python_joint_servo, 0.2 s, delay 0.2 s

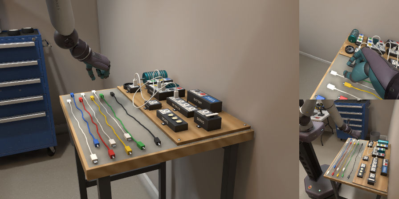R joints 12 50 33 122 4 -30 5, 489 212 904, 1 48 -88, 100 1 1, 9, tips 15 29 124, 16 64 125, 6 44 74, -10 40 66, -21 39 59. Torso joints 750. Base. Camera 265 -842 1190, 36 87 -34, 92 -39 -2
arm.servo_j([0.204, 0.879, 0.568, 2.131, 0.078, -0.519, 0.096])
arm.gripper.move(0.009)
arm.move_thumb(0.015, 0.029, 0.124)
arm.move_index(0.016, 0.064, 0.125)
arm.move_middle(0.006, 0.044, 0.074)
arm.move_ring(-0.010, 0.040, 0.066)
arm.move_little(-0.021, 0.039, 0.059)
torso.move(0.750)
base.move(0.000, 0.000, 0.000)

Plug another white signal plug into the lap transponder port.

arm.servo_j([0.244, 1.097, 0.607, 2.100, -0.060, -0.653, 0.136])
arm.move_index(0.015, 0.064, 0.125)
arm.move_middle(0.006, 0.043, 0.074)
